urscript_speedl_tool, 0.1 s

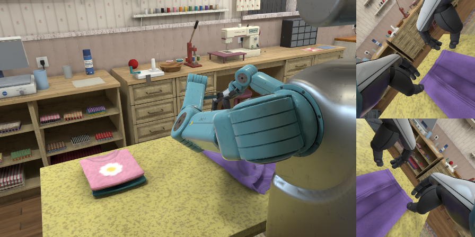R 160 461 1098, 0 100 0, -68 0 74, 24, tips 15 27 124, 21 66 126, 4 67 125. L 47 461 1043, 1 100 0, 18 -1 -98, 24, tips 14 -28 124, 21 -67 126, 4 -67 125. Base. Camera 547, -2 38 92, 100 5 0

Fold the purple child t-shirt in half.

speedl(in_tool([0.003, -0.001, 0.087, 0.00, 0.00, 0.00]), a=5) # right
rq_move(191) # right
set_thumb([0.000, 0.000, 0.000]) # right
set_index([0.000, 0.000, 0.000]) # right
set_middle([0.000, 0.000, 0.000]) # right
speedl(in_tool([0.001, 0.000, 0.095, 0.00, 0.00, 0.00]), a=5) # left
rq_move(191) # left
set_thumb([0.000, 0.000, 0.000]) # left
set_index([0.000, 0.000, 0.000]) # left
set_middle([0.000, 0.000, 0.000]) # left
set_base([0.000, 0.000, 0.00])
